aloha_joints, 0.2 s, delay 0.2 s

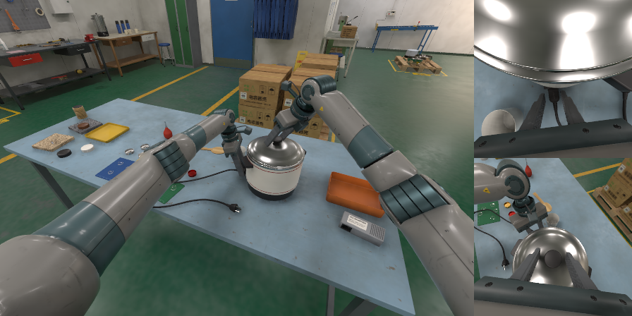R joints 74 4 -49 66 -123 86 -1, 808 66 227, 33 38 -86, 76 -65 0, 65. L joints 74 14 -61 30 -102 84 -74, 824 195 33, 1 -30 -95, -100 -8 1, 40. Torso joints 700. Camera 142 25 639, 76 22 -61, 28 -96 0
[1.285, 0.247, -1.062, 0.528, -1.787, 1.457, -1.295, 0.31, 1.299, 0.068, -0.863, 1.146, -2.146, 1.504, -0.025, 0.51, 0.700]

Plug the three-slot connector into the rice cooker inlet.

[1.287, 0.260, -1.062, 0.548, -1.784, 1.467, -1.288, 0.31, 1.304, 0.074, -0.862, 1.160, -2.142, 1.517, -0.017, 0.51, 0.701]
